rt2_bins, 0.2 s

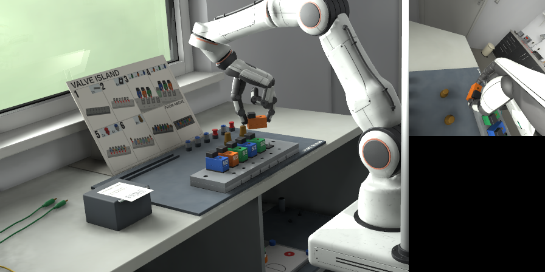R 566 -187 105, 1 -1 -100, -70 -71 0, 30, tips 21 31 176, 21 102 178, 9 64 89, -15 60 79, -31 59 73. Base. Camera -564 1422 656, 61 -74 -29, -78 -62 -8

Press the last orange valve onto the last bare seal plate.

0 112 142 128 128 128 75 227 128 128 128 128 128 128 128 128 128 128 128 128 128 128 128 128 128 128
